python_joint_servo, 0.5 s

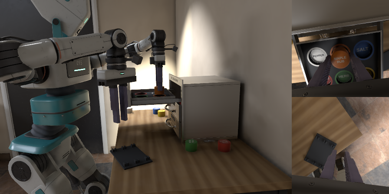R joints 101 56 -87 111 -80 99 87, 419 -252 209, 1 0 -100, -51 -86 0, 22. L joints 104 34 -87 87 -78 101 -109, 494 168 246, 0 0 -100, 27 -96 0, 51. Torso joints 291. Base. Camera 648 -908 417, -20 96 -20, 98 20 -4
right.servo_j([1.770, 0.974, -1.512, 1.938, -1.390, 1.733, 1.512])
right.gripper.move(0.022)
left.servo_j([1.819, 0.593, -1.522, 1.525, -1.365, 1.765, -1.911])
left.gripper.move(0.051)
torso.move(0.291)
base.move(0.000, 0.000, 0.000)

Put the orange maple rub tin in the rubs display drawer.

left.servo_j([1.799, 0.601, -1.529, 1.541, -1.380, 1.745, -1.906])
left.gripper.move(0.045)
